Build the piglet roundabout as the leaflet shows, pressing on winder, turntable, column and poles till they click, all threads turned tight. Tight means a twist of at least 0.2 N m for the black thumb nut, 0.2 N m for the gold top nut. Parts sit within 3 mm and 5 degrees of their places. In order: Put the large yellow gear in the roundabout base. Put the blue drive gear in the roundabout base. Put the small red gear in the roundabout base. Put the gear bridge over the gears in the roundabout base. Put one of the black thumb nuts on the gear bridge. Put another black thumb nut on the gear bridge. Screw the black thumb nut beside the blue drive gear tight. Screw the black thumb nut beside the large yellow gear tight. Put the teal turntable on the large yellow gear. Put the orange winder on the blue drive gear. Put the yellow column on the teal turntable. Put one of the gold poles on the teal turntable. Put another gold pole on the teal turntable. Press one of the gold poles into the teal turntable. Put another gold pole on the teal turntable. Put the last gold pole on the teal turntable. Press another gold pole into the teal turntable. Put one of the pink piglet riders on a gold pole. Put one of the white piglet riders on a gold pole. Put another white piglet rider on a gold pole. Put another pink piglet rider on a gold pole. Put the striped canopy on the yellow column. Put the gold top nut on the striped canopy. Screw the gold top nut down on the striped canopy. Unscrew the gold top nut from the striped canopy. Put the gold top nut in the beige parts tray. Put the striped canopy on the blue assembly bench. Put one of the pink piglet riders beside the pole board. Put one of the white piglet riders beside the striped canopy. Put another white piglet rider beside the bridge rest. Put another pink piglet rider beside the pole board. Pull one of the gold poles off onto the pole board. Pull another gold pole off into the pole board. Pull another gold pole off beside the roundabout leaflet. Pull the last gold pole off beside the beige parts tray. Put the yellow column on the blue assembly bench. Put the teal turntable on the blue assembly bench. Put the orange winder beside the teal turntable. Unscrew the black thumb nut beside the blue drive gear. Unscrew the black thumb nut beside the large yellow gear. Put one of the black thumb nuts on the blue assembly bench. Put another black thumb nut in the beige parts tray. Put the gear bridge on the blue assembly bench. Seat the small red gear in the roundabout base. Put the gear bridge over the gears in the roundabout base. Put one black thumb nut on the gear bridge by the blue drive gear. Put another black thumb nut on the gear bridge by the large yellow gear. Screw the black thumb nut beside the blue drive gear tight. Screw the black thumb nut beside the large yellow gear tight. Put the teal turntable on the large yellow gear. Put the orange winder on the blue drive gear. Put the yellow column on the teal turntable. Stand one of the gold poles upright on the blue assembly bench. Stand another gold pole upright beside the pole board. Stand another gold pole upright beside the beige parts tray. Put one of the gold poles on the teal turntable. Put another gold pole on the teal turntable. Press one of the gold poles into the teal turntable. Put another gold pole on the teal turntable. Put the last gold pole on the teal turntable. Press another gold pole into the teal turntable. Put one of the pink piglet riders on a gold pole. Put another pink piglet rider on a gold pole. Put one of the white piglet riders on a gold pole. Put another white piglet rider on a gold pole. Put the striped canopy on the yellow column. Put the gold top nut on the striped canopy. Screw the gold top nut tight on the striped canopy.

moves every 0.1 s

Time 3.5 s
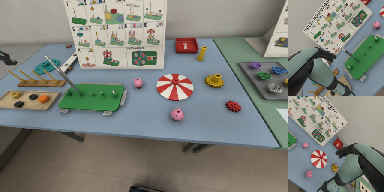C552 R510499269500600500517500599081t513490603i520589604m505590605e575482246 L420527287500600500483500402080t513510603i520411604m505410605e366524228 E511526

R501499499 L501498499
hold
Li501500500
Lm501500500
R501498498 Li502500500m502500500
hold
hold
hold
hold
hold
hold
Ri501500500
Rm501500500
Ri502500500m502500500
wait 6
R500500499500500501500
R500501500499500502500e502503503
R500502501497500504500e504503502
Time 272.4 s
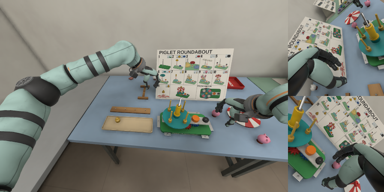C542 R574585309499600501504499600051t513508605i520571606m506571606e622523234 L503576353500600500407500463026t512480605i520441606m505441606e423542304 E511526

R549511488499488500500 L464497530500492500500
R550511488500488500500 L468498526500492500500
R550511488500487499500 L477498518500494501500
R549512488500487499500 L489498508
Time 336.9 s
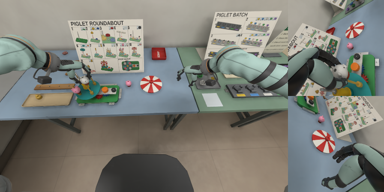C557 R551598334500600500430500571051t513508605i520571605m505571606e621556268 L432586327501600501435501424028t513483604i520442606m505443605e369537253 E501546

L493501500
hold
hold
hold
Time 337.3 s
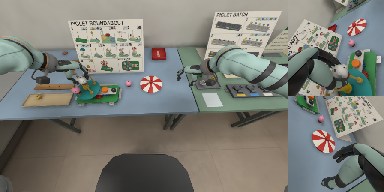C557 R551598334500600500430500571051t513508605i520571605m505571606e621556268 L430586327500600500437500422028t513483604i520442606m505443605e369536252 E501546

hold
hold
L501498499
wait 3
L500501498498499499500t500492499m501502500
L501504498497499498500
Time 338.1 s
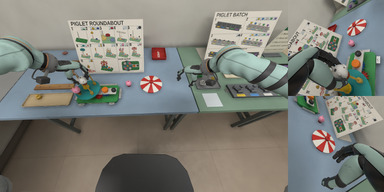C557 R551598334500600500430500571051t513508605i520571605m505571606e621556268 L431586327501600499437500422028t513483604i520442606m505443605e369537252 E501546

L501505499
L500504499
L499504499t501494499i500504499m500501499
L500503499
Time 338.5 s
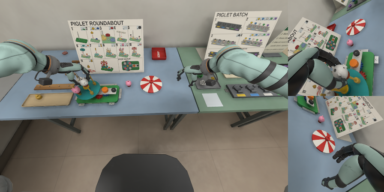C557 R551598334500600500430500571051t513508605i520571605m505571606e621556268 L431589327502600498438499422028t512483605i520442606m506442605e369538253 E501546

L500501499
hold
hold
hold
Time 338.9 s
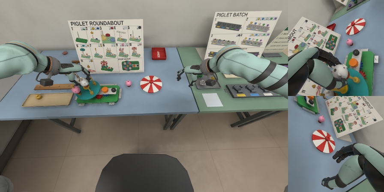C557 R551598334500600500430500571051t513508605i520571605m505571606e621556268 L431590327502600498438499422028t512483605i520442606m506442605e369538253 E501546

L500510499
L500521499
L501525498
L501523498
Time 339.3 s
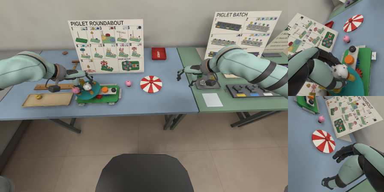C557 R551598334500600500430500571051t513508605i520571605m505571606e621556268 L431599327502600498438499422028t512483605i520442606m506442605e369542254 E501546

L500517499
L500509499
L500503499
Lt502494499i499505499
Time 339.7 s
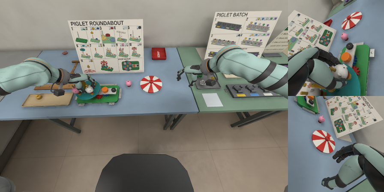C557 R551598334500600500430500571051t513508605i520571605m505571606e621556268 L431603327502600498438499422028t512483604i520442606m506442605e369544254 E501546

hold
hold
Lt501497500i500502500m500501500
Lt499500500i501500500m500500501
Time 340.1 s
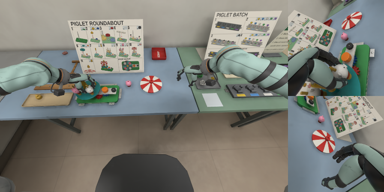C557 R551598334500600500430500571051t513508605i520571605m505571606e621556268 L431603327502600498438499422029t513483605i520441606m506442605e369544254 E501546

Lt499501500i500499500m500499500
Lt499502500i500498500m500498500
Lt500502500i499498500m500497500
Lt500503500i500497500m500497500
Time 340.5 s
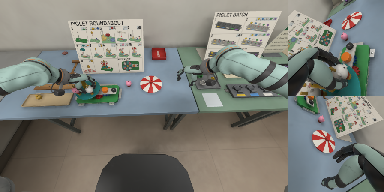C557 R551598334500600500430500571051t513508605i520571605m505571606e621556268 L431603327502600498438499422033t512485605i520439606m506439605e369544254 E501546

Lt500507500i500491500m500492500
Lt501505500
hold
Li499498499
Lm499499500
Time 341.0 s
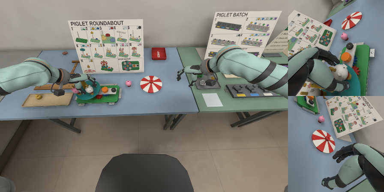C557 R551598334500600500430500571051t513508605i520571605m505571606e621556268 L431603327502600498438499422046t513490605i520431605m506432605e369544254 E501546

hold
hold
hold
L501498499500508500500
L501498499500522500500
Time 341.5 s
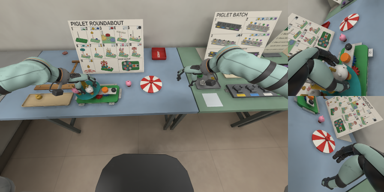C557 R551598334500600500430500571051t513508605i520571605m505571606e621556268 L431603327502600497430499428047t513491605i520431605m505432605e369545255 E501546

L500498499500531500500
L500498499500534500500
L501498499500527499500
hold
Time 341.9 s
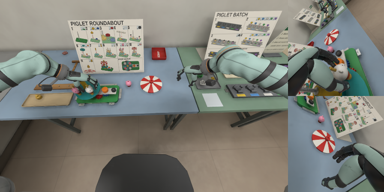C557 R551598334500600500430500571051t513508605i520571605m505571606e621556268 L431603327502600497407500463047t513491605i520431605m505432605e371550259 E501546

L501499499500503500500
hold
hold
L500498498502499501500t500495500i500505500m500505500
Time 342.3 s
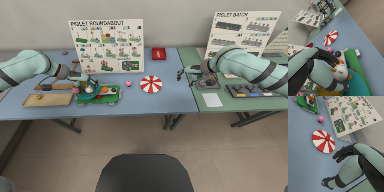C557 R551598334500600500430500571051t513508605i520571605m505571606e621556268 L431603327501600497407500464046t513491605i520431605m505432605e371551260 E501546

L500498498503499502500
L500498498t500495500i500505500m500505500
L500498498501498500500t500495500i500505500m500505500
L500499499501486500500t500496500m500505500
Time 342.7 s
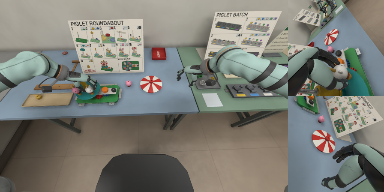C557 R551598334500600500430500571051t513508605i520571605m505571606e621556268 L431603326500600500409500460034t513485605i520438605m505438605e370549258 E501546

L500499499500473500500t500496500i500504500m500505500
L500498499500468500500t500495500i500504500m500505500
L500498499500468500500t499500500i500504500m501500500
L501498499500468500500t500498500i501500500m500501500
